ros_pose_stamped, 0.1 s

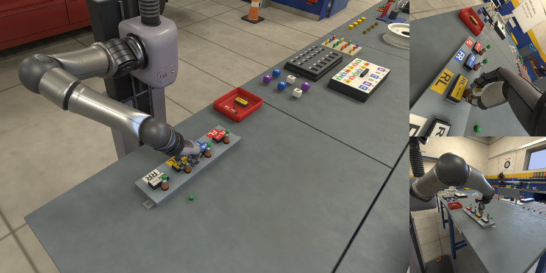R 427 -192 902, -1 -1 -100, 23 97 -1, 17, tips 13 23 105, 20 52 105, 5 55 106, -8 35 48. Base. Camera 830 -577 1524, -49 55 -68, 72 69 4
pose: {position: {x: 0.4274, y: -0.1919, z: 0.9019}, orientation: {x: -0.117, y: -0.993, z: 0.004, w: 0.004}}
gripper: {position: 0.0174}
thumb: {thumb_x: 0.0128, thumb_y: 0.0232, thumb_z: 0.1048}
index: {index_x: 0.0203, index_y: 0.0516, index_z: 0.1054}
middle: {middle_x: 0.0054, middle_y: 0.0547, middle_z: 0.1059}
ring: {ring_x: -0.0083, ring_y: 0.0353, ring_z: 0.0480}
base: {forward: 0.0000, left: 0.0000, turn_left: 0.000}

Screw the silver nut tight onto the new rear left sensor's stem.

pose: {position: {x: 0.4283, y: -0.1908, z: 0.9033}, orientation: {x: 0.161, y: -0.987, z: 0.001, w: 0.002}}
gripper: {position: 0.0241}
thumb: {thumb_x: 0.0129, thumb_y: 0.0210, thumb_z: 0.1048}
index: {index_x: 0.0203, index_y: 0.0571, index_z: 0.1054}
middle: {middle_x: 0.0054, middle_y: 0.0577, middle_z: 0.1049}
ring: {ring_x: -0.0083, ring_y: 0.0343, ring_z: 0.0530}
